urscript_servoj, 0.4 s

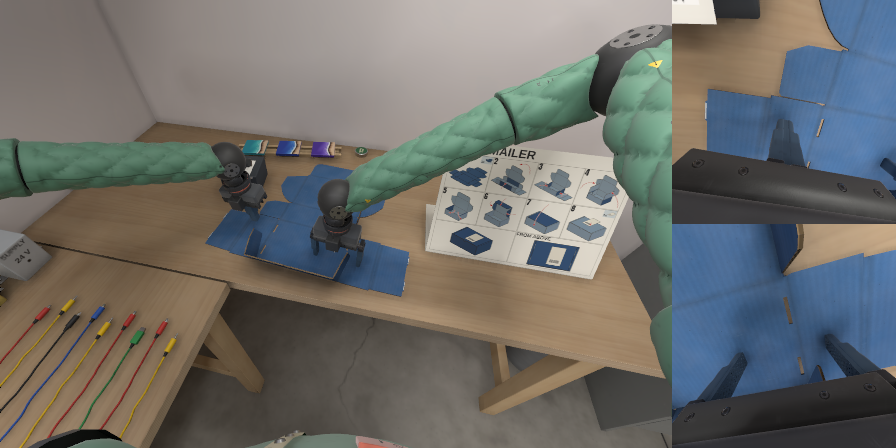R joints 97 21 -124 115 -98 58 -70, 596 17 15, 0 0 -100, -28 -96 0, 109. L joints 84 54 -106 110 78 -65 41, 716 263 33, 7 -10 -99, -29 -96 8, 0. Torso joints 761. Base. Head 2 48. Camera 137 6 658, 67 2 -75, 3 -100 0
servoj([1.6921, 0.3703, -2.1711, 2.0079, -1.7148, 1.0171, -1.2153]) # right
rq_move(3) # right
servoj([1.4657, 0.9512, -1.8428, 1.9187, 1.3697, -1.1312, 0.7230]) # left
rq_move(255) # left
set_torso([0.761])
set_base([0.000, 0.000, 0.0000])
set_head([0.0342, 0.8371])

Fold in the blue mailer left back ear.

servoj([1.6731, 0.3624, -2.1821, 1.9945, -1.7323, 1.0073, -1.2105]) # right
rq_move(1) # right
servoj([1.4743, 0.8284, -1.8540, 1.7090, 1.4403, -1.2239, 0.6334]) # left
rq_move(254) # left
set_torso([0.759])
set_base([0.000, 0.000, 0.0004])
set_head([0.0364, 0.8356])
